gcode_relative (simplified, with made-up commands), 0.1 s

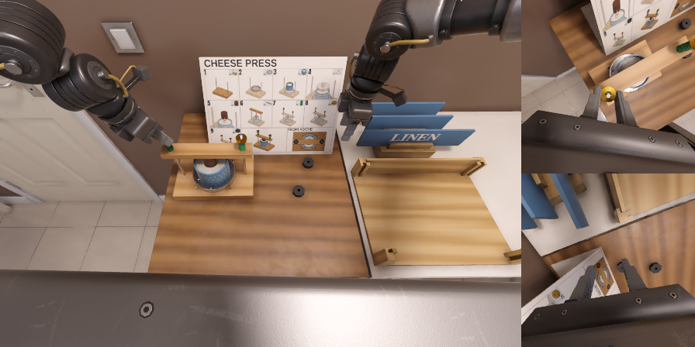R 570 -230 153, 0 -1 -100, -100 9 0, 48. L 478 249 212, 26 -22 -94, -64 -77 0, 26. Base. Camera 118 2 642, 52 1 -85, 2 -100 0

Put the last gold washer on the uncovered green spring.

T2 G91 G1 X0.0 Y0.0 Z0.0 A0.0 B0.0 C0.0 S54.2
